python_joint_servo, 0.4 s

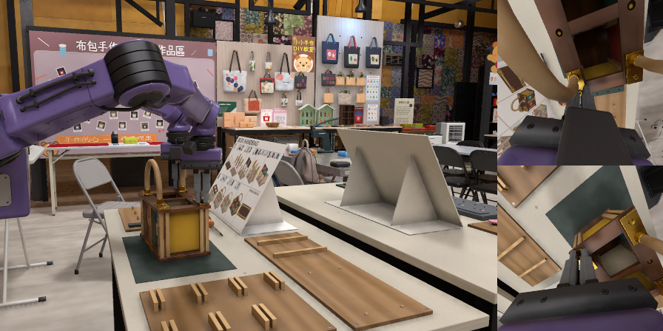R joints 118 35 62 98 -41 -92 22, 508 -134 144, 0 0 -100, -87 49 0, 8. L joints 117 23 63 91 -38 -90 -34, 514 66 144, 0 0 -100, -87 49 0, 8. Torso joints 685. Base. Camera 143 -1082 363, 46 88 -14, 89 -46 0
right.servo_j([2.056, 0.603, 1.090, 1.714, -0.720, -1.602, 0.391])
right.gripper.move(0.008)
left.servo_j([2.040, 0.395, 1.101, 1.589, -0.671, -1.563, -0.594])
left.gripper.move(0.008)
torso.move(0.685)
base.move(0.000, 0.000, 0.000)

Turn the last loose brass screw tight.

right.servo_j([1.999, 0.628, 1.160, 1.716, -0.752, -1.646, 0.079])
right.gripper.move(0.011)
left.servo_j([2.098, 0.367, 1.025, 1.591, -0.631, -1.493, -0.301])
left.gripper.move(0.020)
torso.move(0.686)
